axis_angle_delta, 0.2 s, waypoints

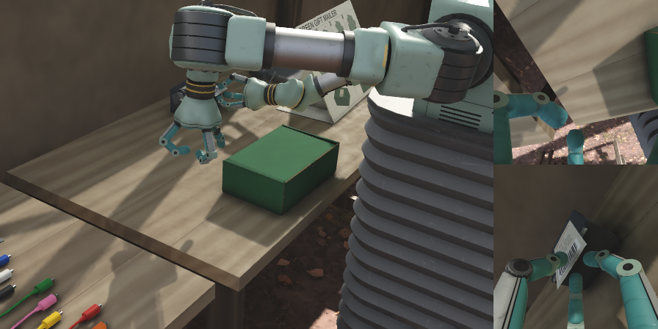R 782 -231 851, 97 9 -20, -20 -2 -98, 24, tips 0 -20 147, 17 10 147, -17 10 146. L 498 261 918, -1 13 -99, 12 -98 -13, 83, tips 0 111 126, 16 -9 108, -16 -10 108. Base. Camera -217 1151 1539, 48 -74 -48, -82 -57 5

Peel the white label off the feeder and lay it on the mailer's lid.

right position: 0.9 0.1 0.0; rotation: -0.11 0.79 -0.60 0.2; gripper: 2.4; index: 0.0 0.0 0.0; middle: 0.0 0.0 0.0
left position: 0.0 0.0 0.0; gripper: 8.4; thumb: 0.0 0.0 0.1; index: 0.0 0.0 0.0; middle: 0.0 0.0 0.0
base: 0.0 0.0 0.0
